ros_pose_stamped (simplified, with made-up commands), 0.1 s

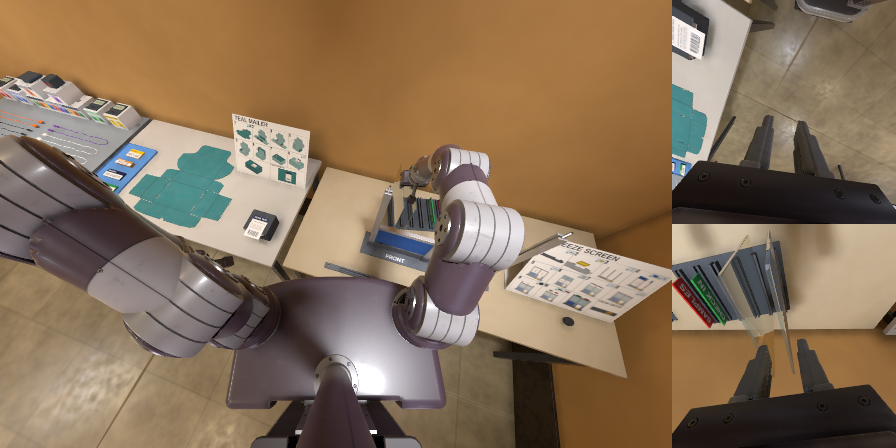R 584 -295 1035, 41 -4 -91, 9 100 0, 34. L 172 383 1130, 3 22 -98, -100 -1 -4, 28. Base. Head 0 62. Camera 6 0 1777, 47 0 -88, 0 -100 0
right_pose: {position: {x: 0.5837, y: -0.2946, z: 1.0352}, orientation: {x: 0.041, y: 0.976, z: -0.010, w: 0.213}}
right_gripper: {position: 0.0344}
left_pose: {position: {x: 0.1721, y: 0.3828, z: 1.1296}, orientation: {x: -0.708, y: 0.697, z: 0.066, w: 0.090}}
left_gripper: {position: 0.0280}
base: {forward: 0.0000, left: 0.0000, turn_left: 0.000}
head: {pan: -0.001, tilt: 1.081}

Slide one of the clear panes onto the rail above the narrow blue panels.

right_pose: {position: {x: 0.5886, y: -0.2931, z: 1.0099}, orientation: {x: 0.041, y: 0.976, z: -0.010, w: 0.214}}
left_pose: {position: {x: 0.1724, y: 0.3828, z: 1.1296}, orientation: {x: -0.708, y: 0.697, z: 0.066, w: 0.090}}
base: {forward: 0.0000, left: 0.0001, turn_left: 0.000}
head: {pan: 0.001, tilt: 1.079}
